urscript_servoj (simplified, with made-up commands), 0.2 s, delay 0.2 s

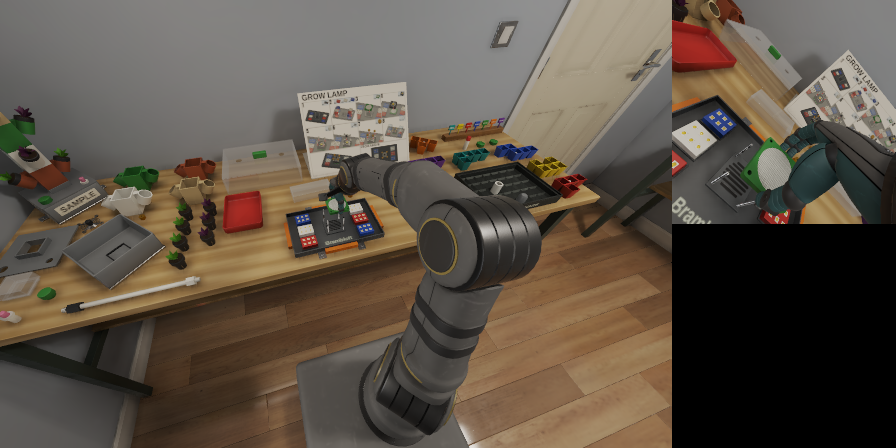R joints 46 12 46 110 -15 25 8, 530 -8 105, 2 0 -100, 100 1 2, 55, tips 12 5 104, 17 72 105, 4 73 105. Torso joints 453. Base. Camera 16 138 604, 65 -18 -74, -26 -96 0
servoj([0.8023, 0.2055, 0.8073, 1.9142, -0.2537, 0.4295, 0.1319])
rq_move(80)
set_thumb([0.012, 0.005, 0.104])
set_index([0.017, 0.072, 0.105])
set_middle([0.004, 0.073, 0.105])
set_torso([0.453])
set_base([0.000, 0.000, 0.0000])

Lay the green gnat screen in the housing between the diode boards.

servoj([0.6972, 0.2487, 0.7357, 1.9365, -0.3690, 0.3728, 0.2497])
rq_move(127)
set_thumb([0.013, 0.017, 0.104])
set_index([0.018, 0.064, 0.105])
set_middle([0.004, 0.069, 0.105])
